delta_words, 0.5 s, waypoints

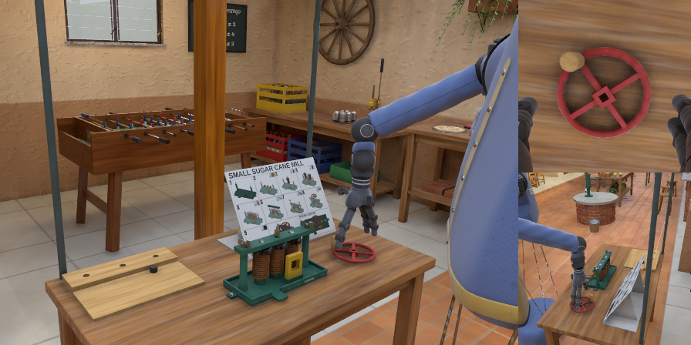R 347 614 1446, 0 100 0, 73 0 68, 152, tips 0 -93 176, 15 91 178, -15 91 178. Base. Camera 685, 1 27 96, 100 -3 0

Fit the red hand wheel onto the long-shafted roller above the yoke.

R left 2 down 52 near 1 tipaway 0t500500500i500500499m500500500 B500500500
